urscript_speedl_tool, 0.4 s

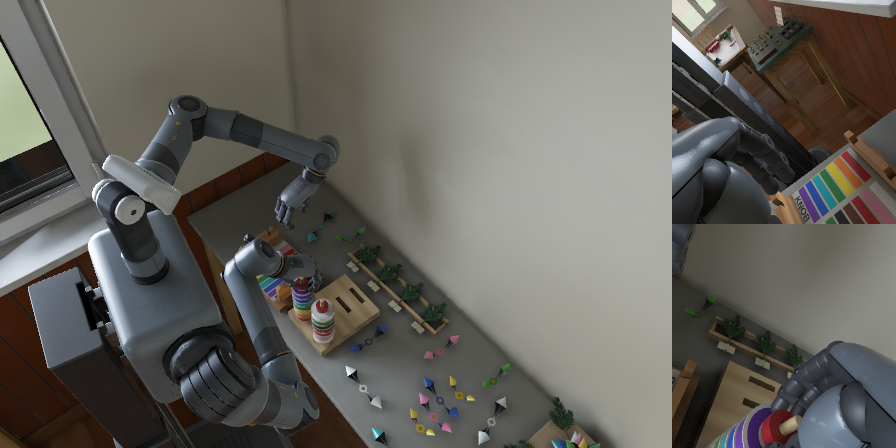R -99 1281 825, 1 100 0, 92 -1 38, 24, tips 16 27 123, 25 67 124, 6 68 124, -14 62 121. L -124 1240 1022, 0 100 0, 78 0 62, 44, tips 16 -17 123, 26 -77 124, 6 -77 125, -15 -77 121. Camera 1479, 0 78 62, 100 1 0

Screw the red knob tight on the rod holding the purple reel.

speedl(in_tool([-0.002, 0.002, -0.007, 0.01, 0.00, -0.05]), a=5) # right
rq_move(229) # right
set_thumb([-0.011, -0.045, 0.015]) # right
set_index([0.002, 0.025, 0.008]) # right
set_middle([0.000, 0.016, 0.005]) # right
set_ring([0.000, 0.000, 0.000]) # right
speedl(in_tool([0.000, 0.000, 0.000, 0.00, 0.00, 0.00]), a=5) # left
rq_move(139) # left
set_thumb([0.000, 0.000, 0.000]) # left
set_index([0.000, 0.000, 0.000]) # left
set_middle([0.000, 0.000, 0.000]) # left
set_ring([0.000, 0.000, 0.000]) # left
